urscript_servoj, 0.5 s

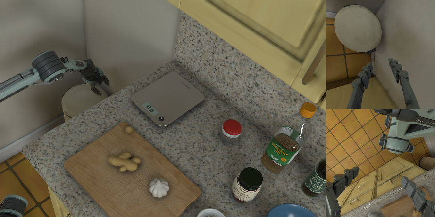R joints 154 45 -101 105 -36 111 -114, 333 -171 1080, 0 0 -100, 0 100 0, 116. L joints 107 37 138 68 68 25 48, 461 774 575, 24 36 -90, 49 76 43, 50. Torso joints 195. Camera 647 -410 1860, 6 64 -76, 99 3 11
servoj([2.6893, 0.7867, -1.7612, 1.8248, -0.6315, 1.9451, -1.9936]) # right
rq_move(0) # right
servoj([1.8663, 0.6412, 2.4122, 1.1938, 1.1848, 0.4336, 0.8299]) # left
rq_move(144) # left
set_torso([0.195])

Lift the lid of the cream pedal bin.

servoj([2.6848, 0.7888, -1.7569, 1.8297, -0.6333, 1.9435, -1.9901]) # right
servoj([1.8630, 0.6397, 2.4125, 1.1927, 1.1886, 0.4342, 0.8286]) # left
set_torso([0.142])
